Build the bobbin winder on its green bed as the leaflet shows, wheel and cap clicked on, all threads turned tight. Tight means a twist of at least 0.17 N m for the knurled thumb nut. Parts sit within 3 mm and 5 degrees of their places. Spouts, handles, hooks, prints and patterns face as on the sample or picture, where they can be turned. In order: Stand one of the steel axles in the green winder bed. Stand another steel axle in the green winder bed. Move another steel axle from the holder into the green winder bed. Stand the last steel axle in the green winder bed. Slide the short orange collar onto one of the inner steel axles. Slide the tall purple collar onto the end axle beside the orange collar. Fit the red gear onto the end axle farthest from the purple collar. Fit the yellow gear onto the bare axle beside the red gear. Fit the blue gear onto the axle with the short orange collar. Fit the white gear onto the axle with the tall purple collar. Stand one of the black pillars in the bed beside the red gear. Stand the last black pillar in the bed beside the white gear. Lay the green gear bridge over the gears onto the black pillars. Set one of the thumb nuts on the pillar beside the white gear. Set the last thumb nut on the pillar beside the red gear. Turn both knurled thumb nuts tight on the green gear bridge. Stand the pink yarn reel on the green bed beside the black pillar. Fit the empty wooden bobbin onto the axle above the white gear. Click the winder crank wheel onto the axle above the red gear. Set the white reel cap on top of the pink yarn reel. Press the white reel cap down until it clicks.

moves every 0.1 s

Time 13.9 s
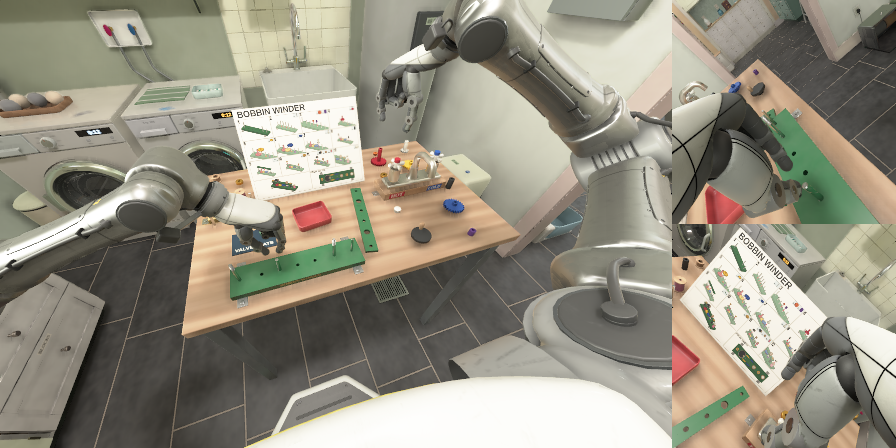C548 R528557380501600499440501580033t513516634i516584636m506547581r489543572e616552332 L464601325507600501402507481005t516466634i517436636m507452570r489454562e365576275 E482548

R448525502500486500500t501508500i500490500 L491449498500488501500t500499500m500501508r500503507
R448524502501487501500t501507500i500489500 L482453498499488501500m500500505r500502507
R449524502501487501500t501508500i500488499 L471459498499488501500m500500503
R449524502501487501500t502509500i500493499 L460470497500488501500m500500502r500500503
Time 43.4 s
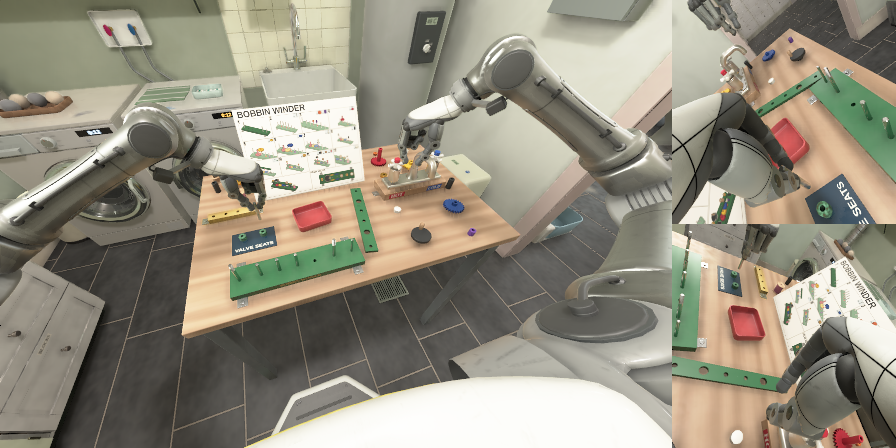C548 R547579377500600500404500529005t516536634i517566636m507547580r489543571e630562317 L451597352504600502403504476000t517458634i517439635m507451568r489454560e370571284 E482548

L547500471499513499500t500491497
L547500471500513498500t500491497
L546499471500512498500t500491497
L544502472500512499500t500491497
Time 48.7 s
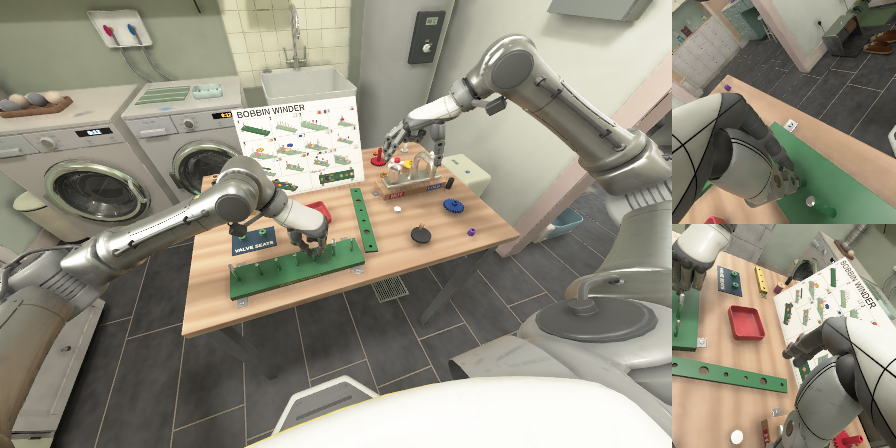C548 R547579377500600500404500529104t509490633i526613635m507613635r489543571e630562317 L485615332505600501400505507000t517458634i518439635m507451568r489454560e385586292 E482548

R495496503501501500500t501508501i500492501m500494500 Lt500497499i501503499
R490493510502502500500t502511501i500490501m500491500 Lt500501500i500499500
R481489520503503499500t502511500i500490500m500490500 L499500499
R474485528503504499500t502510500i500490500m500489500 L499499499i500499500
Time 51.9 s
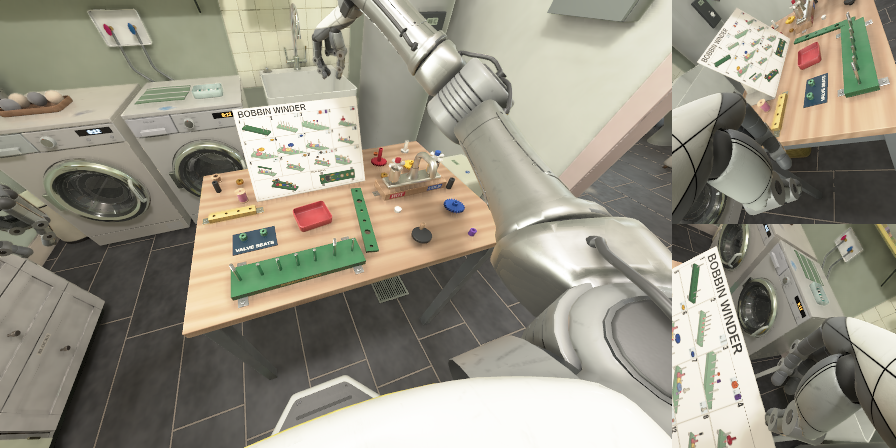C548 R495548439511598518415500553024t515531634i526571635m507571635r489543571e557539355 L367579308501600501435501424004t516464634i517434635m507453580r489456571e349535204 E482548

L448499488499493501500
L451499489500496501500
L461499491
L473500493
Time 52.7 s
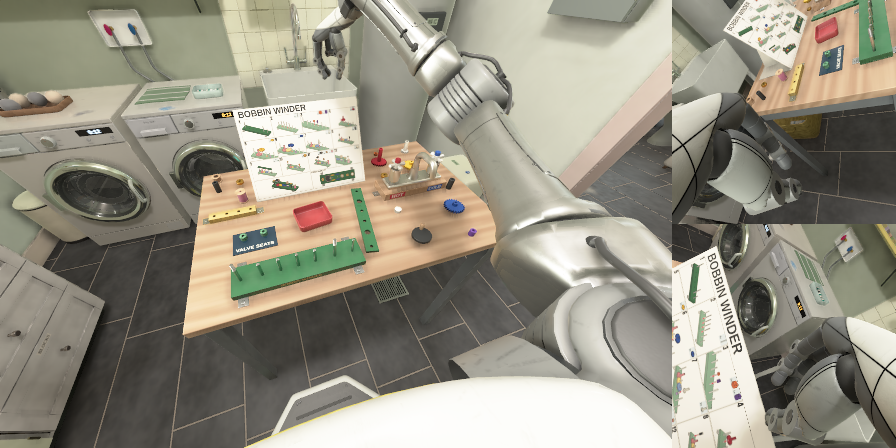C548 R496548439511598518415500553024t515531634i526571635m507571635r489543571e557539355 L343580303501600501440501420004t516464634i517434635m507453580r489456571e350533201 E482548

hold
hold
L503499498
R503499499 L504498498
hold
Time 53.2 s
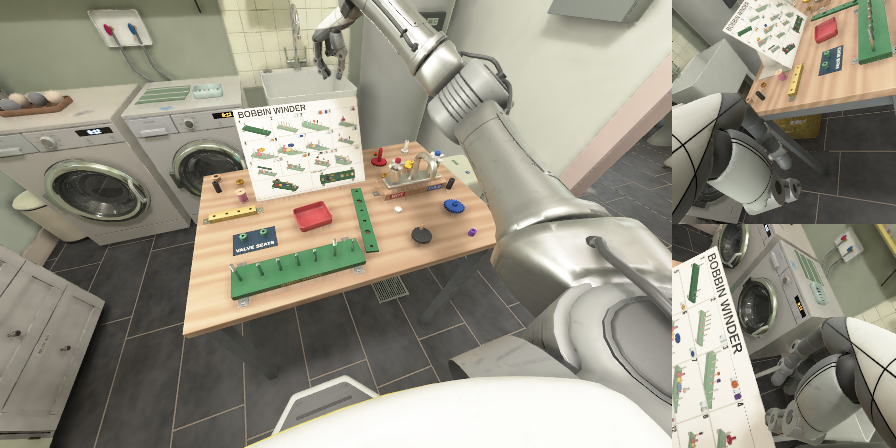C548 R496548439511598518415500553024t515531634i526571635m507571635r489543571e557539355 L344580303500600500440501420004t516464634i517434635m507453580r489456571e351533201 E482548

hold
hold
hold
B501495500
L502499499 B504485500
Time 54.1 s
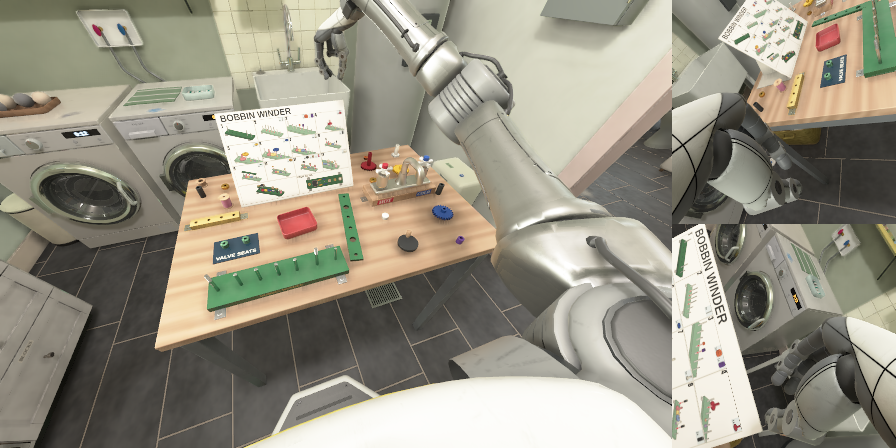C547 R497548439511598518415500553024t515531634i526571635m507571635r489543571e558539356 L345579304501600501440501420004t516464634i517434635m507453580r489456571e351533202 E483548

B515439499
B515440500
B513446500
B511454499
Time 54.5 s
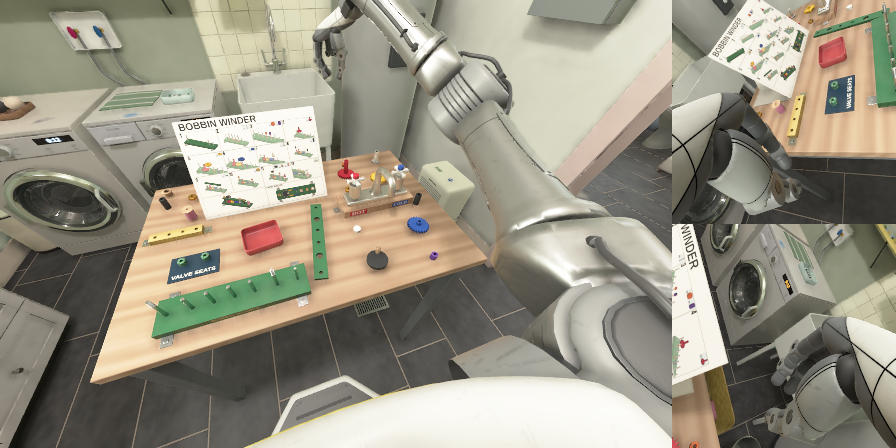C548 R496548439511598518415500553024t515531634i526571635m507571635r489543571e556539355 L344579303500600500440500420004t516464634i517434635m507453580r489456571e350533201 E482548

B508466499
B505479500
hold
hold
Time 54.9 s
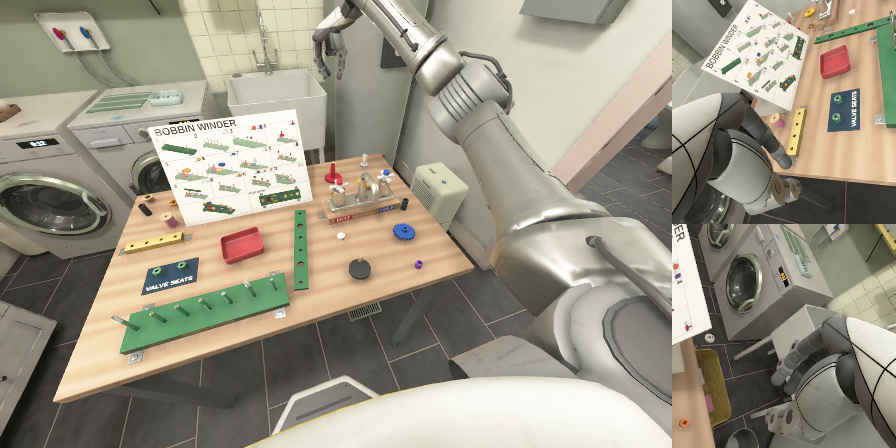C548 R495549439511598517415500553024t515531634i526571635m507571635r489543571e556539354 L343579303500600500440500420004t516464634i517434635m507453580r489456571e349533200 E482548

hold
hold
hold
hold
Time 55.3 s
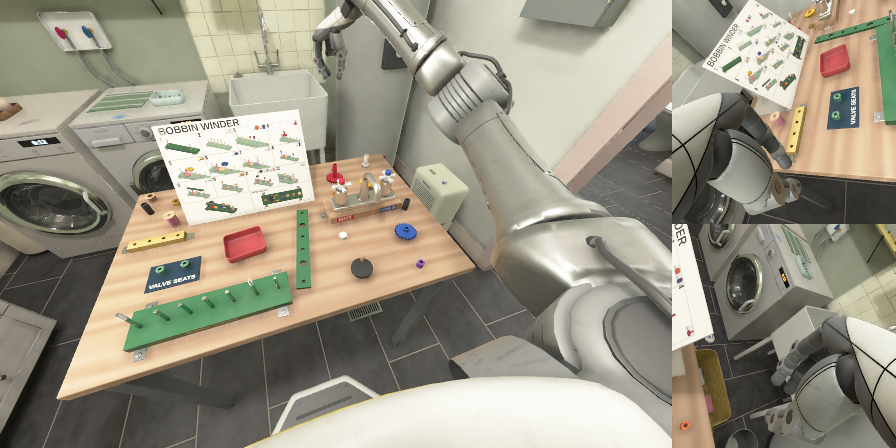C548 R496548439511598518415500553024t515531634i526571635m507571635r489543571e557539355 L344580303501600500440501420004t516464634i517434635m507453580r489456571e351533201 E483548

hold
hold
L501499498 E501500
E514500
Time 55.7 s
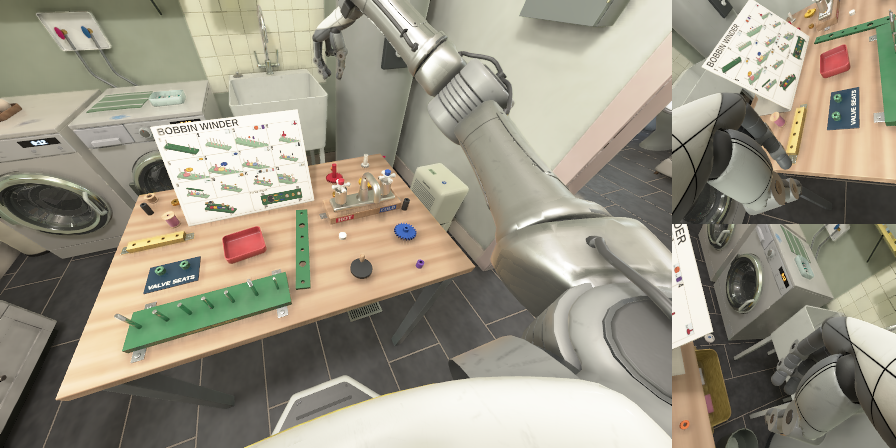C548 R496548439511598518415500553024t515531634i526571635m507571635r489543571e557539355 L344580303501600500440501420004t516464634i517434635m507453580r489456571e350533201 E483548

E538500
E562501
E570501
E554501
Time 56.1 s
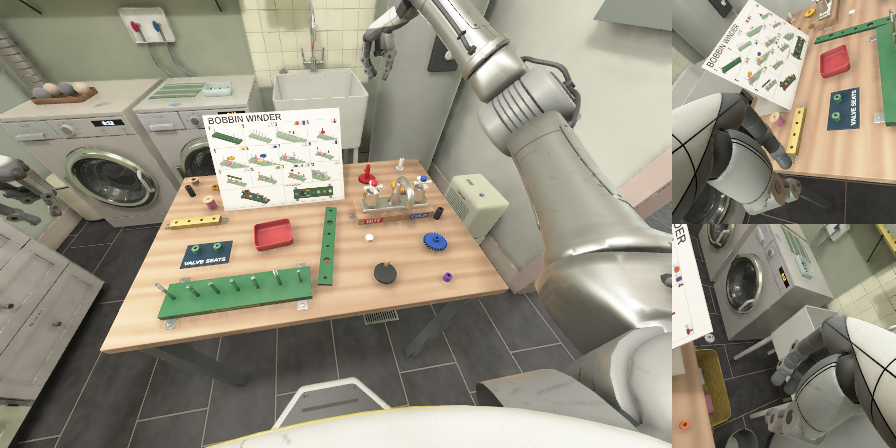C548 R536548436514598515427500568024t515531634i526571635m507571635r489543571e580539342 L361579333500600500426501433004t516464634i517434635m507453580r489456571e347533231 E494548

hold
hold
hold
hold
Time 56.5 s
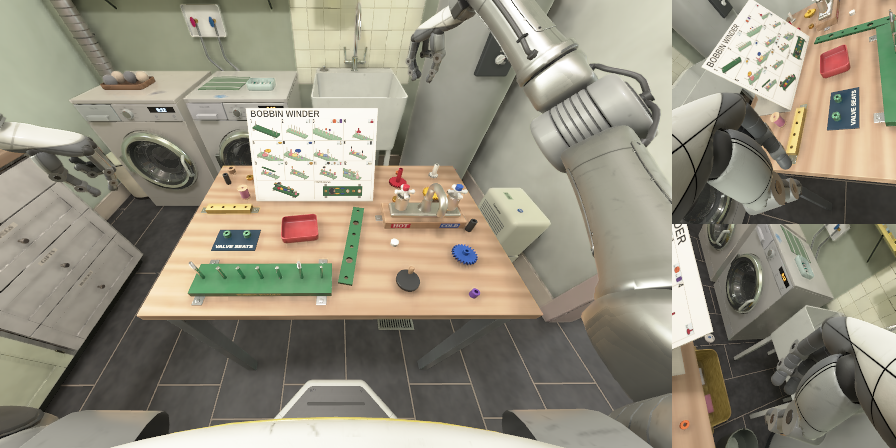C548 R558548431516598513435500576024t515531634i526571635m507571635r489543571e591539333 L372579347501600500419501442004t516464634i517434635m507453580r489456571e348533248 E500548

hold
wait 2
Re502492498
Re507482495
Re509476493
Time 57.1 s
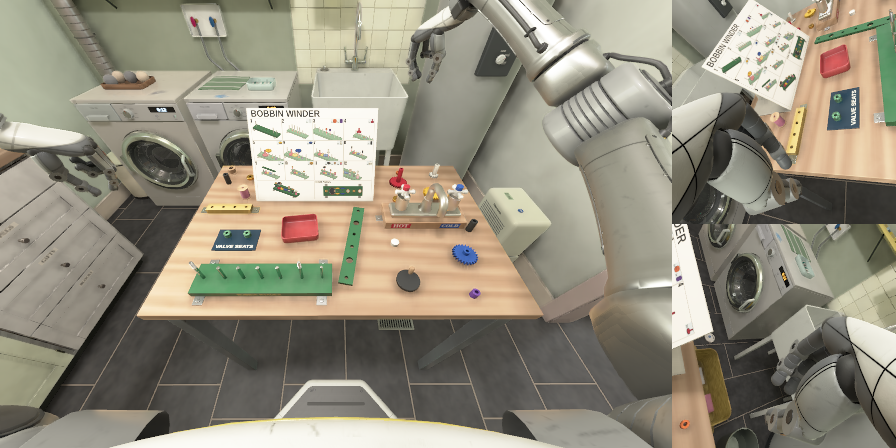C548 R558548431516598513435501576024t515531634i526571635m507571635r489543571e593535331 L372579347501600500419501442004t516464634i517434635m507453580r489456571e348533248 E500548

Re507474492
Re504474493
Re501474493
Re499473493
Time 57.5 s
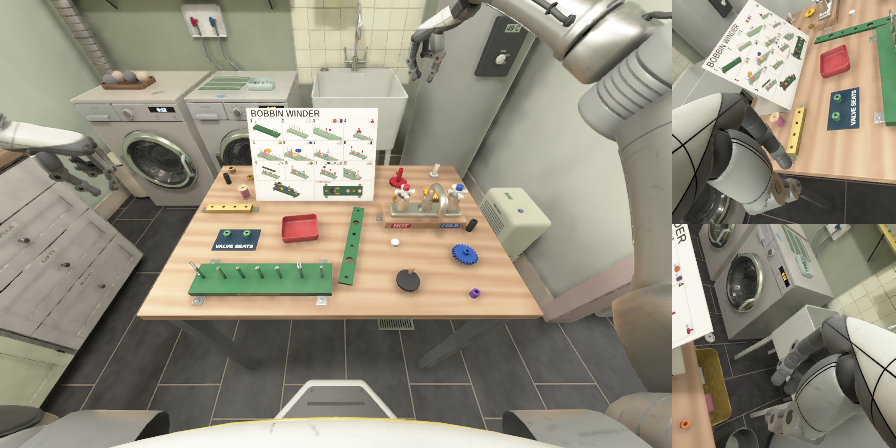C548 R558548431516598513435501576024t515531634i526571635m507571635r489543571e596524328 L372579347501600500419501442004t516464634i517434635m507453580r489456571e348533248 E500548

Re497475493
Re494475494
Re490475495
Re488476495
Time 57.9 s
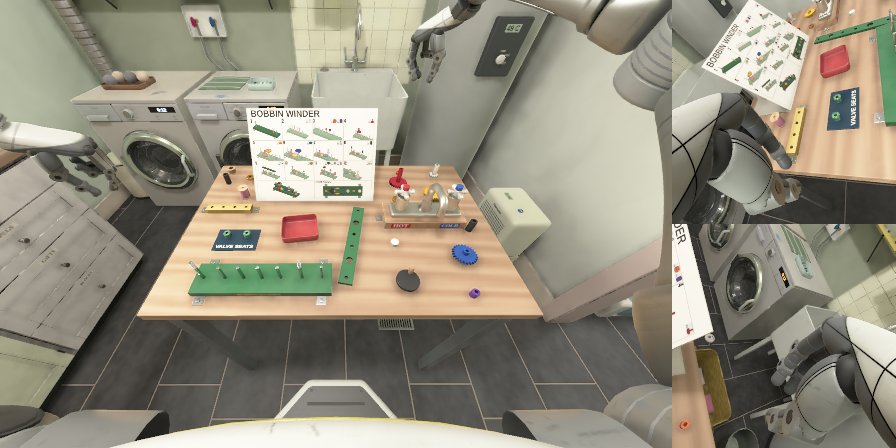C548 R558548431516598513435500576024t515531634i526571635m507571635r489543571e595513324 L372579347501600500419501442004t516464634i517434635m507453580r489456571e348533248 E500548

Re487479496
hold
hold
hold
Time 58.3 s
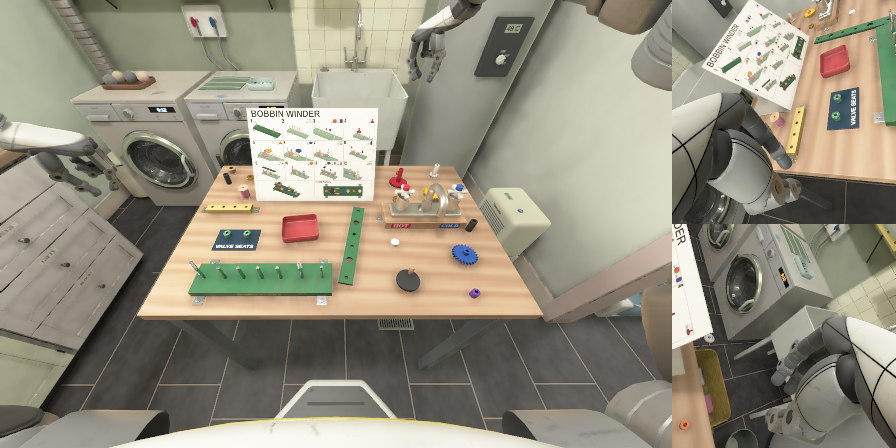C548 R558548431516598513435500576024t515531634i526571635m507571635r489543571e593507323 L372579347501600500419501442004t516464634i517434635m507453580r489456571e348533248 E500548

hold
hold
R501504498
R501510498
R501523499e501507503
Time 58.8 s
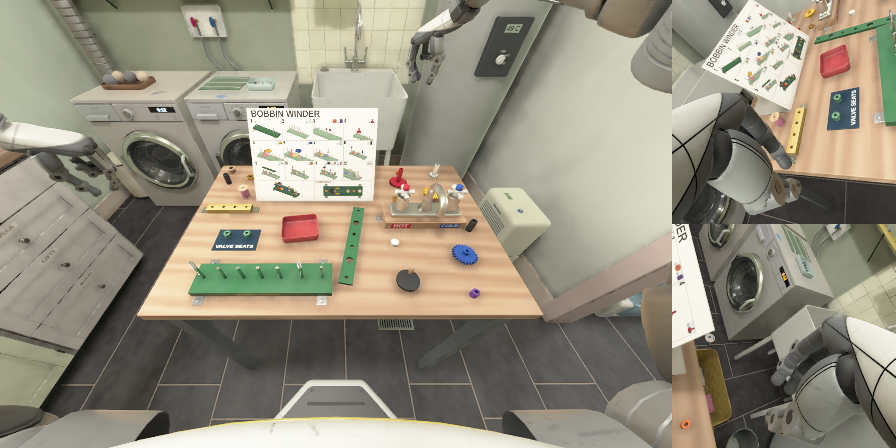C548 R558550431516598513435500576024t515531634i526571635m507571635r489543571e594508323 L372579347501600500419501442004t516464634i517434635m507453580r489456571e348533248 E500548

R501534499e504510503
R501545499e507516504
R501553499e507521506
R501556499e505523507
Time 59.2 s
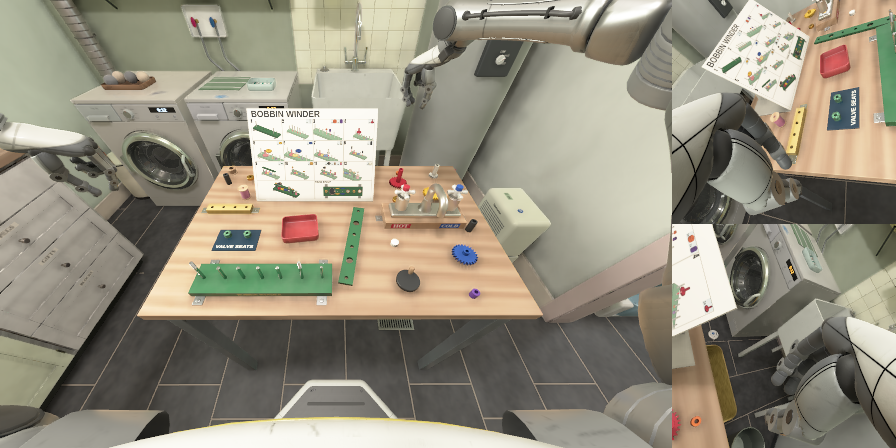C548 R558568431516598513435501576024t515531634i526571635m507571635r489543571e597513324 L372580347501600500419501442004t516464634i517434635m507453580r489456571e348533248 E500548

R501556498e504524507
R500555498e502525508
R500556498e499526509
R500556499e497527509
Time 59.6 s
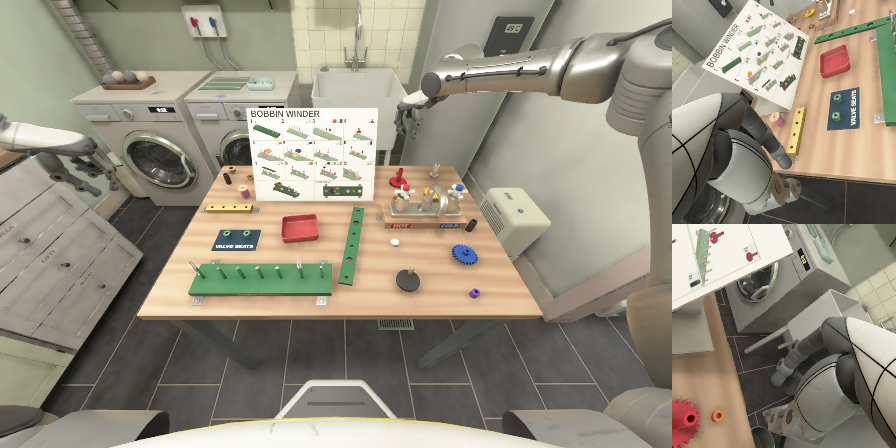C548 R557592431516598513435501576024t515531634i526571635m507571635r489543571e598522326 L372579347501600500419501442004t516464634i517434635m507453580r489456571e348533248 E500548

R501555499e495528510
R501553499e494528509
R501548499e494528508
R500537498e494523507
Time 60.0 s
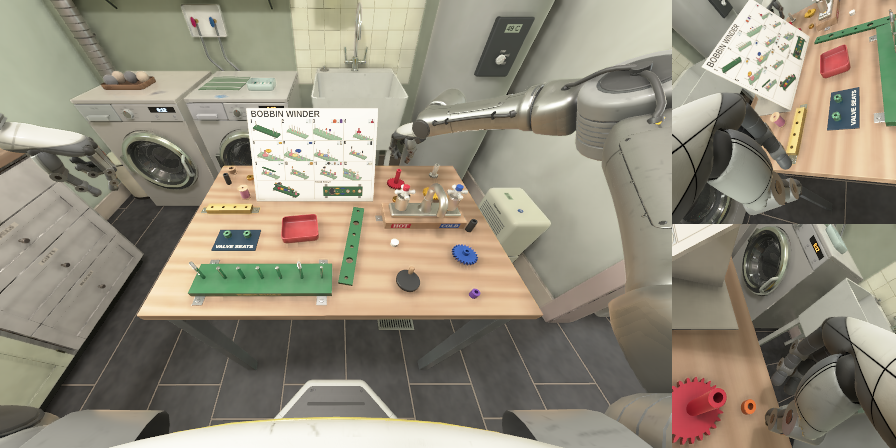C548 R557614431516598513435501576024t515531634i526571635m507571635r489543571e597533329 L372580347501600500419501442004t516464634i517434635m507453580r489456571e348533248 E500548

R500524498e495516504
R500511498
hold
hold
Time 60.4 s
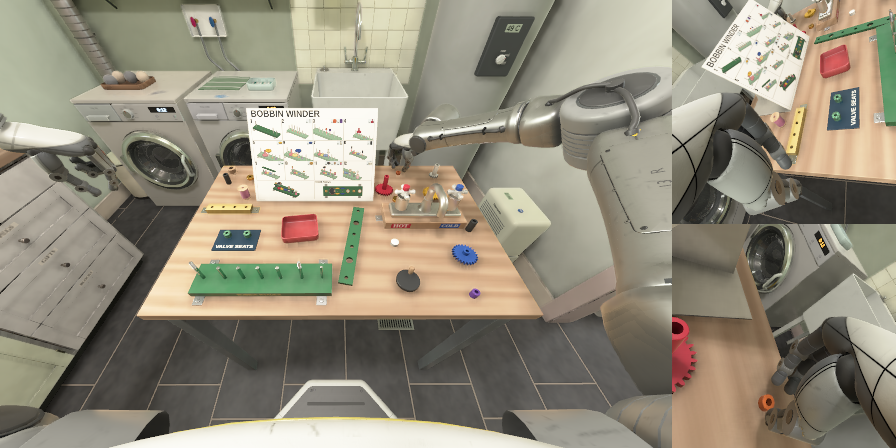C548 R557621431516598513435500576024t515531634i526571635m507571635r489543571e596536330 L372579347501600500419501442004t516464634i517434635m507453580r489456571e348533248 E500548

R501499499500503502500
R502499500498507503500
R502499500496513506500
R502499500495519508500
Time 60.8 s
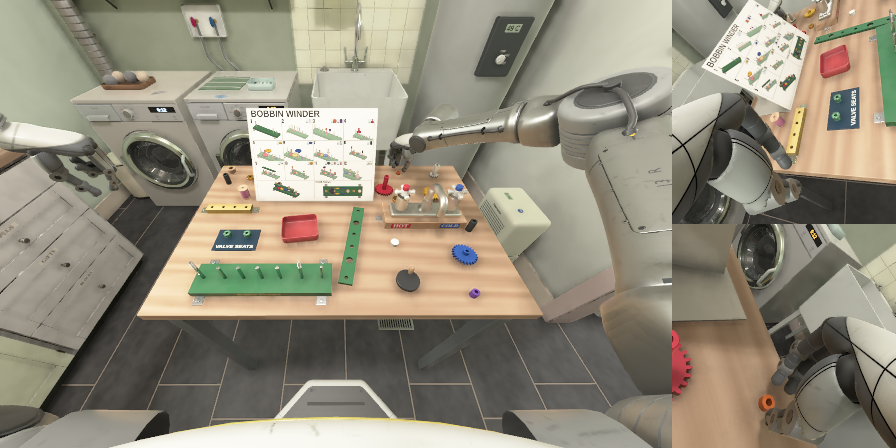C548 R557621431513599509443500582024t515531634i526571635m507571635r489543571e595536331 L372579347501600500419501442004t516464634i517434635m507453580r489456571e348533248 E500548

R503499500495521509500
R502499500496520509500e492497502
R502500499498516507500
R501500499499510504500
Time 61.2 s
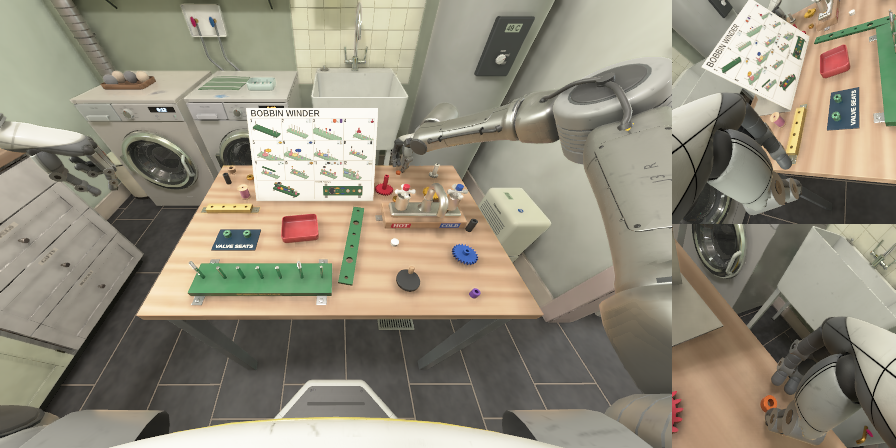C548 R558621432502600501467500594024t515531634i526571635m507571635r489543571e593533331 L372579347501600500419501442004t516464634i517434635m507453580r489456571e348533248 E500548

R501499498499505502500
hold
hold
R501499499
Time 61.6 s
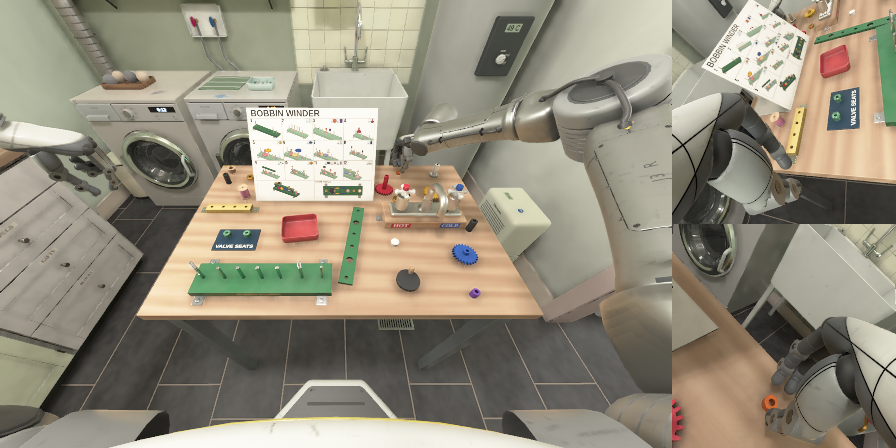C548 R558621431500600500471500596024t515531634i526571635m507571635r489543571e593533331 L372579347501600500419501442004t516464634i517434635m507453580r489456571e348533248 E500548

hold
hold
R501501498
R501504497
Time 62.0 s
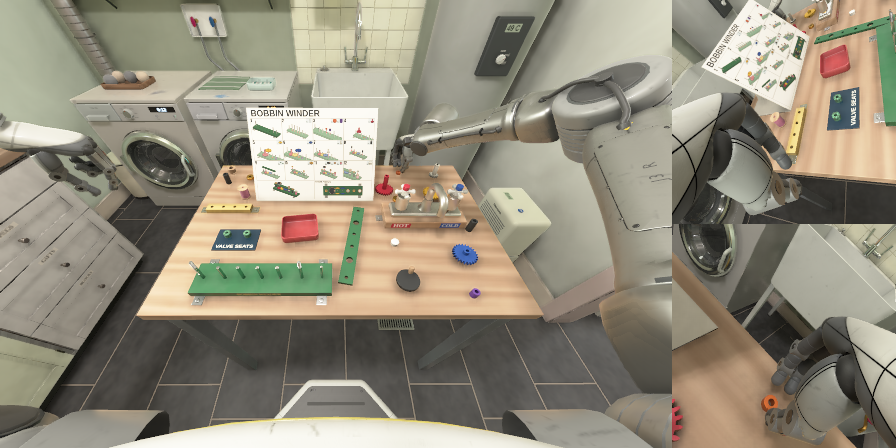C548 R558621432500600500471500596024t515531634i526571635m507571635r489543571e593533331 L372579347501600500419501442004t516464634i517434635m507453580r489456571e348533248 E500548

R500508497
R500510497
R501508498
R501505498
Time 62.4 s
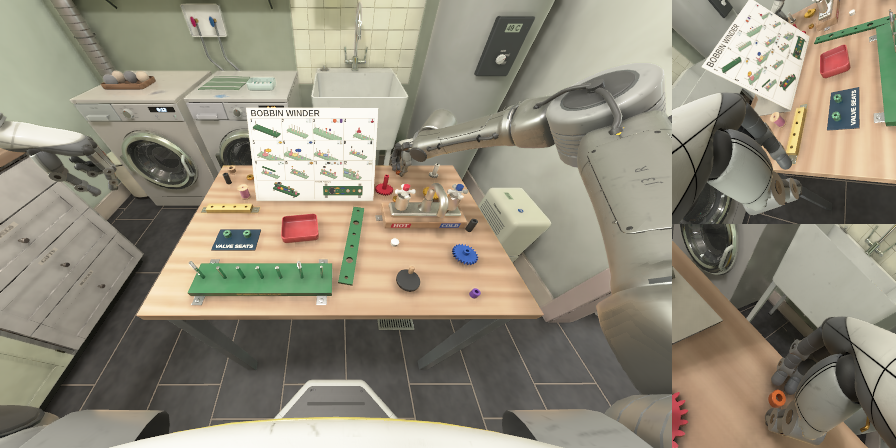C548 R558625431500600500471500596024t515531634i526571635m507571635r489543571e593535332 L372579347501600500419501442004t516464634i517434635m507453580r489456571e348533248 E500548

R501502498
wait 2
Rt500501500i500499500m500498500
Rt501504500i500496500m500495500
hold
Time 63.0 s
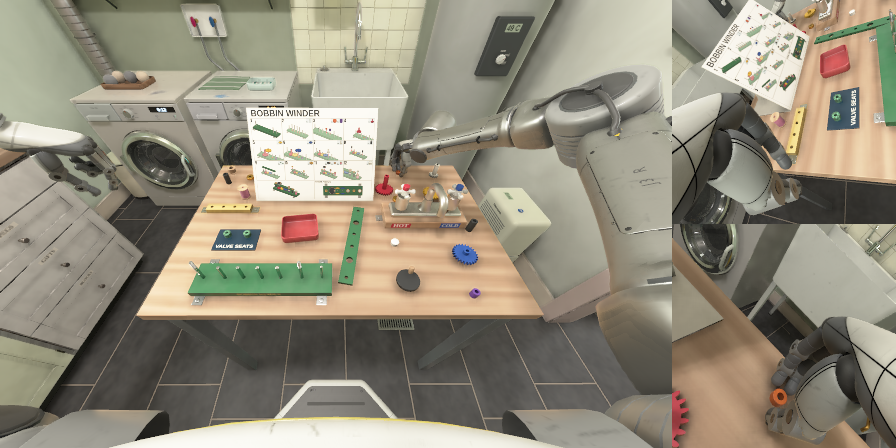C548 R558626431500600500471500596021t515532634i526570635m507569635r489543571e593536332 L372579347501600500419501442004t516464634i517434635m507453580r489456571e348533248 E500548

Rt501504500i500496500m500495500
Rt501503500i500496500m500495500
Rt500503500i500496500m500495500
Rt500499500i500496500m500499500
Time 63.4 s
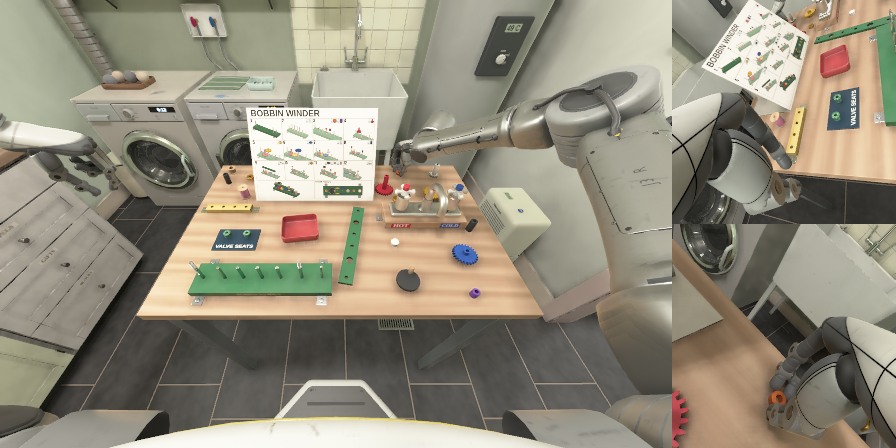C548 R558626431500600500471500596012t516535634i526564635m507563636r489543571e593536332 L372579347501600500419501442004t516464634i517434635m507453580r489456571e348533248 E500548

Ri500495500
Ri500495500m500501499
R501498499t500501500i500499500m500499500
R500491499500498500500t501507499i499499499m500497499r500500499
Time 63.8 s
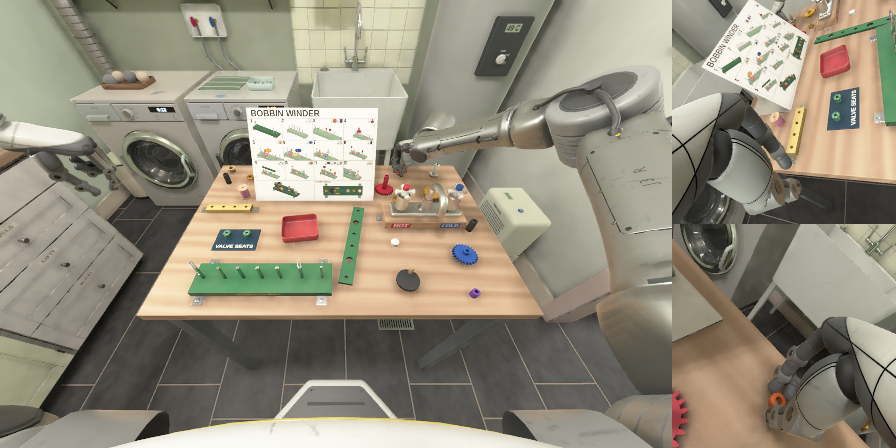C548 R558625431500600500471500596013t516533634i526561636m507563635r489543571e593536332 L372579347501600500419501442004t516464634i517434635m507453580r489456571e348533248 E500548

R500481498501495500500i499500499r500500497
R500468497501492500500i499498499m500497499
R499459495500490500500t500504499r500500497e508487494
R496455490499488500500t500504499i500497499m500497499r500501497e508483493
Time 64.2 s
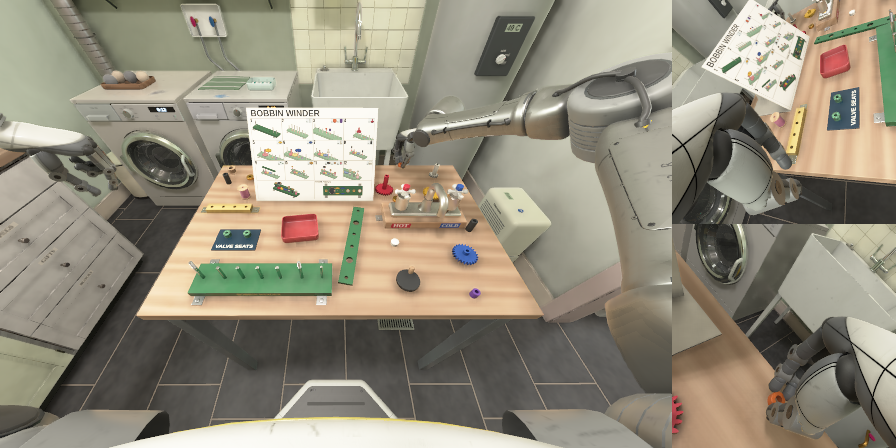C548 R558614431500600501462500592010t516536634i525562635m507562635r489543568e596531329 L372579347501600500419501442004t516464634i517434635m507453580r489456571e348533248 E500548

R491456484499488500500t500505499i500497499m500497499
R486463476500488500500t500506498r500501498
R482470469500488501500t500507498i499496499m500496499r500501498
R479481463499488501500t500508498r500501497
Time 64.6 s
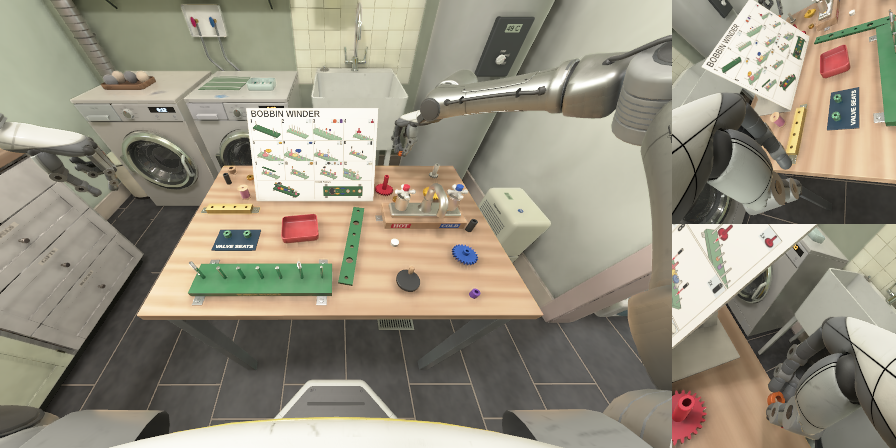C548 R552599422500600501446499584010t516536634i526562635m507562636r489545565e603522324 L372580347501600500419501442004t516464634i517434635m507453580r489456571e348533248 E500548

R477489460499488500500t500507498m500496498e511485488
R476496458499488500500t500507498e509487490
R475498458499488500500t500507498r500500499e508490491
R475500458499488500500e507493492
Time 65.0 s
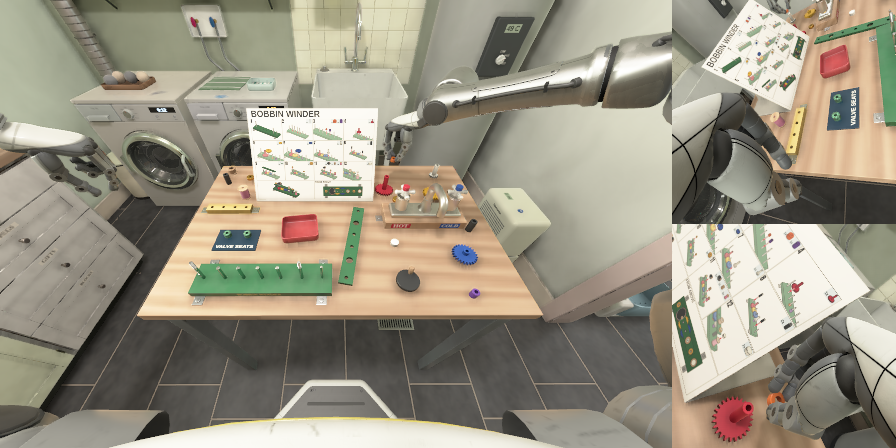C548 R542596406501600501432500574009t516536634i525561635m507561635r489545563e608516319 L372580347501600500419501442004t516464634i517434635m507453580r489456571e348533248 E500548

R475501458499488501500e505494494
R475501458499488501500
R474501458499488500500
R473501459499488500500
